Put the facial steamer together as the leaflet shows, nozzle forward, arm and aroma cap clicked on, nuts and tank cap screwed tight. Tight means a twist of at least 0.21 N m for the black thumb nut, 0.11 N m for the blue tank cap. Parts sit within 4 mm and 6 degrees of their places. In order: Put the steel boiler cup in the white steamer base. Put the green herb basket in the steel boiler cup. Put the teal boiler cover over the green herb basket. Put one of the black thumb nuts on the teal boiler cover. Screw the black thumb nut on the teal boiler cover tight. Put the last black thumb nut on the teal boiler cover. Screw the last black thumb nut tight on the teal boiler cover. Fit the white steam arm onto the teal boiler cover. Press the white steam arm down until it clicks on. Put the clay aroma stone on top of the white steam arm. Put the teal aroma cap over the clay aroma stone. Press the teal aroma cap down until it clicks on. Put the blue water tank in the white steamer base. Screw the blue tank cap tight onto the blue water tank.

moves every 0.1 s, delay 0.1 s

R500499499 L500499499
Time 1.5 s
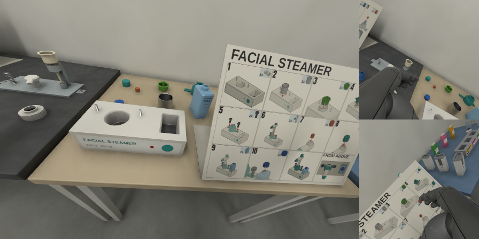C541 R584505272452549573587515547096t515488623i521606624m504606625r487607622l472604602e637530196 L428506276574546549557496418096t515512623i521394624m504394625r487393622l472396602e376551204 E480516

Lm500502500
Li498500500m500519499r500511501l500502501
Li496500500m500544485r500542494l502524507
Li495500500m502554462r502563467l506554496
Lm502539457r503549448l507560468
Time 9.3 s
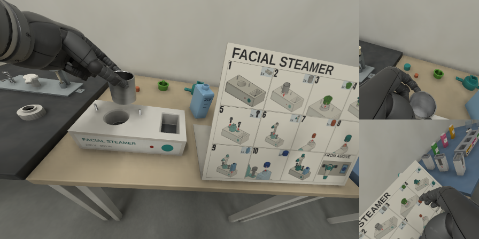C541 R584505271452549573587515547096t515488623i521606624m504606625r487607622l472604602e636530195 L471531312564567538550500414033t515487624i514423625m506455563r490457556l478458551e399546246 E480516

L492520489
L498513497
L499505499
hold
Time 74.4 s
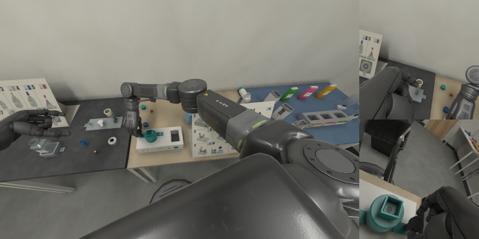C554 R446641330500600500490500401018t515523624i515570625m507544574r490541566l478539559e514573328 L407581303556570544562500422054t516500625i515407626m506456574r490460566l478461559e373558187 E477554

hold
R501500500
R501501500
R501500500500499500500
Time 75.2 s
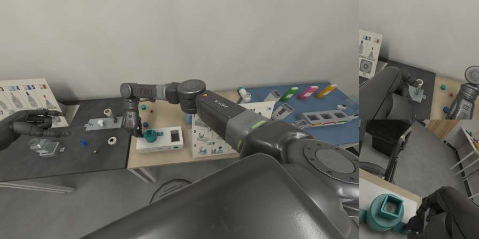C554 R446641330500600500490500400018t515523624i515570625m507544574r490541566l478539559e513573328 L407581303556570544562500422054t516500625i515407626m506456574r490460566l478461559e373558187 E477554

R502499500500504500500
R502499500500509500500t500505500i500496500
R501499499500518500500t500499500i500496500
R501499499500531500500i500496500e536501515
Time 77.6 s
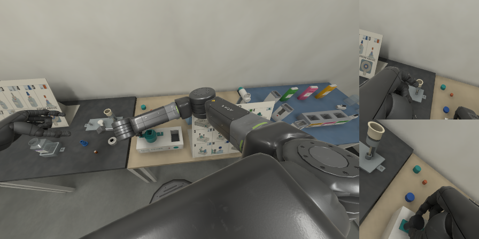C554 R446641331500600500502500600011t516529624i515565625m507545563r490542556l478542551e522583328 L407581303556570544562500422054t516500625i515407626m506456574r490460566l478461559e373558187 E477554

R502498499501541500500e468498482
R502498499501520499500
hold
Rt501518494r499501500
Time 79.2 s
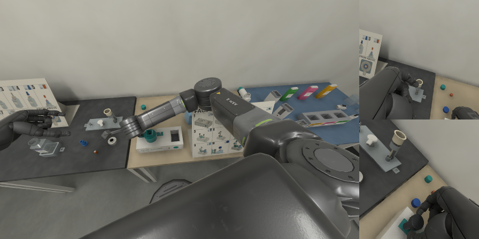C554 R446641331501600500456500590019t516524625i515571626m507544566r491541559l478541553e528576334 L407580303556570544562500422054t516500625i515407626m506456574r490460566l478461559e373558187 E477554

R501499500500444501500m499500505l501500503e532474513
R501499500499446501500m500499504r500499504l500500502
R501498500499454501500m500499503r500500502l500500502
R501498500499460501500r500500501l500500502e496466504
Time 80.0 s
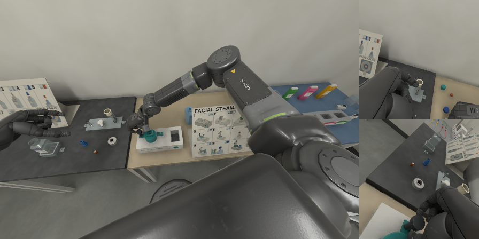C554 R446641331500600500400500491018t515523625i515570626m506543573r490540565l478540558e538553340 L407581303556570544562500422054t516500625i515407626m506456574r490460566l478461559e373557187 E477554

R502499499500474500500r500500501
R501498499500467500500m500500501l500499501e499540493
R501500499500460500500
R501500499500452500500
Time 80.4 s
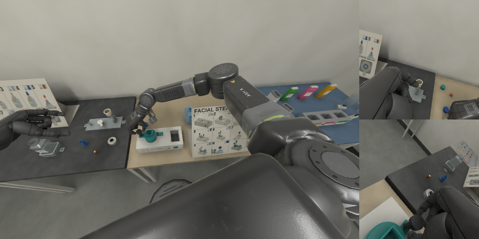C554 R446641331501600500412501452018t515523625i515570626m506543574r490540566l479539559e539565339 L407580303556570544562500422054t516500625i515407626m506456574r490460566l478461559e373557187 E477554

R501499500500447501500
R501499499500445500500
R501499499500444500500e437497476
R501498499500459500500
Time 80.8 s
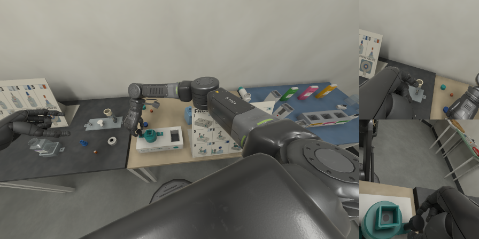C554 R446641330500600500467500406018t515523625i515570626m506543574r490540566l479539560e524574333 L407581303556570544562500422054t516500625i515407626m506456574r490460566l478461559e373557187 E477554

R501498500501480500500
R503499501
hold
hold
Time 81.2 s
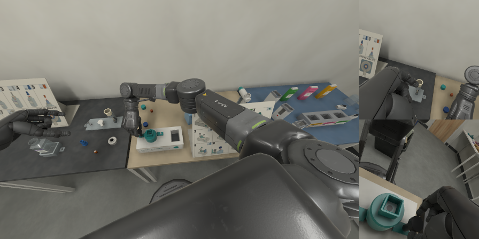C554 R447641331499600500493500400018t515523625i515570626m506543574r490540566l479539560e513572328 L407580303556570544562500422054t516500625i515407626m506456574r490460566l478461559e373558187 E477554

hold
Rt500502500i500497500
R501499499500502500500t500506500i500493500
R501499500500504500500
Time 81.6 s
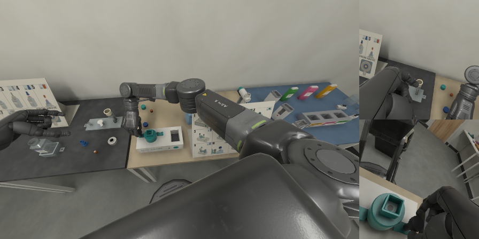C554 R446641331500600500492500400015t515525625i515567626m506543574r490540566l479539560e513572328 L407580303556570544562500422054t516500625i515407626m506456574r490460566l478461559e373558187 E477554

R501500500500512500500t500501500i500493500
R501500499500522500500t501505498i501493498
R502500500500535500500t501513497i502487496m500500498r500500497l500501498
R502499501500546500500t503520494i503482493m500500497l501500497e550499518
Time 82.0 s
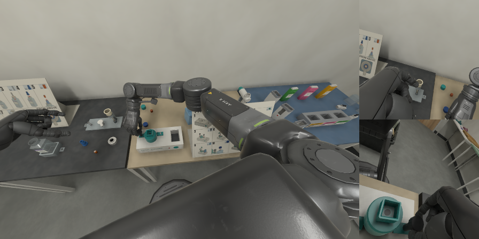C554 R446641331500600500471500404013t514526624i515564626m506543574r490540566l479539560e518573331 L407580303556570544562500422054t516500625i515407626m506456574r490460566l478461559e373558187 E477554

R502499500500552500500t503521494i503481493m500500497r500500497l501501497
R502499500500553501500t503519494m500500497r500500497l501501497e544483515
R502498500501547501500i503480493m500500497r500500497
R502498500501539501500m500500497r500500497l500500498e516469509
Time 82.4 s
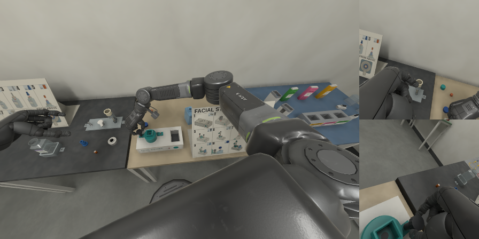C554 R446641331501600500416501446011t514528624i516565626m506543570r490540562l479540555e536571337 L407581303556570544562500422054t516500625i515407626m506456574r490460566l478461559e373558187 E477554

R501498500500533501500t504518495m500500497r500500497l500500498
R501498500500528501500e494464504
R502498499500524500500m500500497r500501497l500501498e490466502
R503499499500523500500
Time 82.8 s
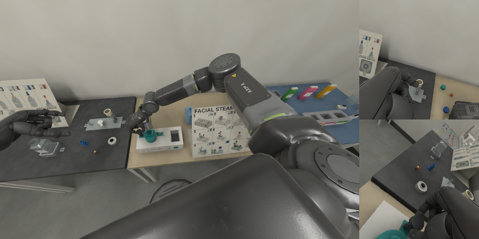C554 R446641331500600501401500487011t514528624i516565626m506543567r490540559l479540553e539558340 L407581303556570544562500422054t516500625i515407626m506456574r490460566l478461559e373557187 E477554

R502499499499524500500m500500497l500501498
R502499499500527500500
R502499499500536499500m500501498r500501499l500501499
R502499499500547500500e497531495
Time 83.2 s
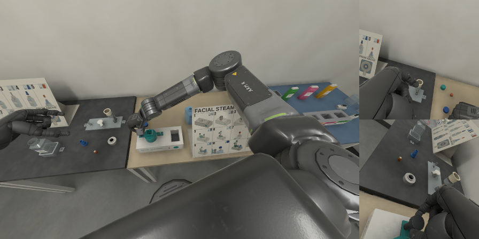C554 R446641330500600500403500522010t514529624i516565626m506544564r490541557l478541551e540557340 L407580303556570544562500422054t516500625i515407626m506456574r490460566l478461559e373557187 E477554

R502499499500553500500
R501498499501556500500t504517495m500501500r499501499
R502498499501556500500e464524486
R502498499501556500500
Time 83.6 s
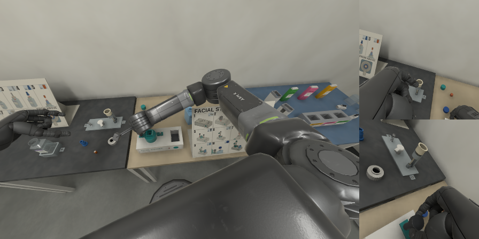C554 R446641331499600500443500582011t515529624i516565626m506545563r490542556l478542551e535570337 L407581303556570544562500422054t516500625i515407626m506456574r490460566l478461559e373557187 E477554

R501498499500556499500e457520479
R501498499499556499500
R502498499500556499500e458518473
R502498499500553499500
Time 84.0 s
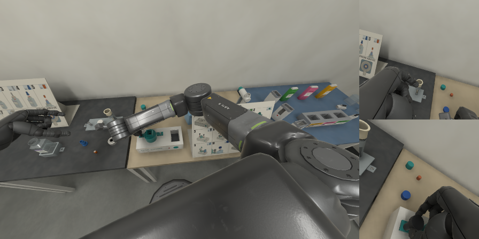C554 R446641331499600500526500597011t515529624i516565626m506545563r490543556l478542551e516580327 L407580303556570544562500422054t516500625i515407626m506456574r490460566l478461559e373557187 E477554

R502498498500537499500
hold
hold
hold
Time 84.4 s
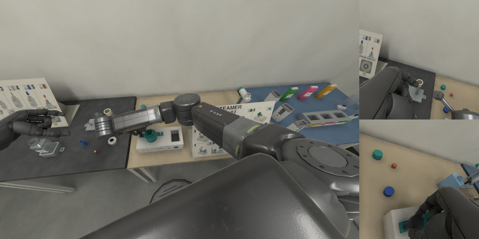C554 R447641331500600500556500583011t516529624i516565626m506545563r490543556l478542551e510583322 L407580303556570544562500422054t516500625i515407626m506456574r490460566l478461559e373558187 E477554

R502498499500498500500t501510498i501489497
R501498499500494500500t499501500i500499500
R501498499500485500500t499499500i500501500
R502498499500474500500t499499500i500501500e514490513
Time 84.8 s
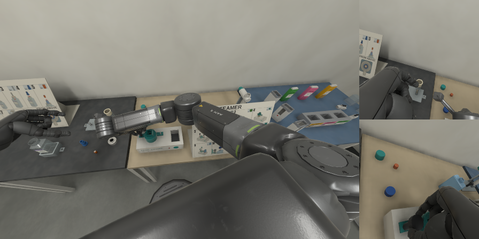C554 R446641331500600500551500586013t516528625i515567626m506545563r490543556l478542551e510583322 L407580303556570544562500422054t516500625i515407626m506456574r490460566l478461559e373558187 E477554

R502499500500461500500t499498500i500501500
R501499500500450500500t500497500i501501500
R501500500499445500500t500496499i501503499e538481524
R501499500499444500500t500498499
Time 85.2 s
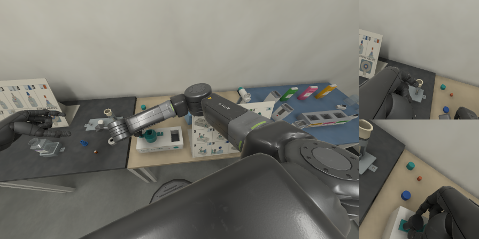C554 R446641331500600500485500599018t516524624i516569626m506545563r490543556l478542551e523576332 L407581303556570544562500422054t516500625i515407626m506456574r490460566l478461559e373558187 E477554

R502499500500443500500t500499500r500500501e540478519
R502499499500444501500i499500500m500499505r500497503l500499501
R501498500499444501500m500499506r500498506l501498505e531474512
R501499500499445500500m500500506r500499504l501497505
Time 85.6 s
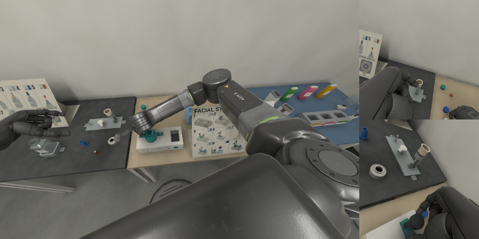C554 R446641330501600500425500566019t515523624i515571625m506544566r490541558l478541551e535570338 L407581303556570544562500422054t516500625i515407626m506456574r490460566l478461559e373558187 E477554

R501498501499453501500i500499500m500500505l501499505e505467506
R500499500499462501500m500499504r500500502l500499504
R500498501499470501500l500500502
R500498501500475501500r500500502l500500501
